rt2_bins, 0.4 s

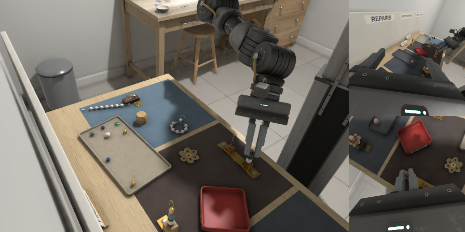R 402 -112 61, 56 25 -79, 40 -92 0, 11. L 604 259 214, 24 -94 -24, -97 -23 -7, 110. Base. Camera 842 -10 507, -61 -46 -65, -63 77 4

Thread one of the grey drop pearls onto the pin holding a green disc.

0 128 128 126 128 128 128 255 128 128 128 128 128 128 0 128 128 128
